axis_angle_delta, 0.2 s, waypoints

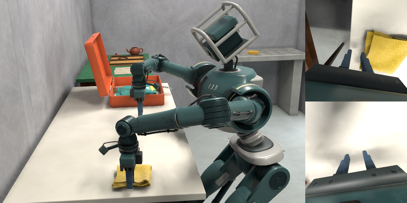R 361 -243 117, 0 -1 -100, 24 97 -1, 40. L 502 258 43, 0 0 -100, -29 -96 0, 28. Base. Camera 662 1347 688, -21 -93 -31, -97 23 -3

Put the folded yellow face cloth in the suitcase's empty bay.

right position: 0.0 0.0 0.0
left position: 0.2 0.5 1.6
base: 0.0 0.0 0.0
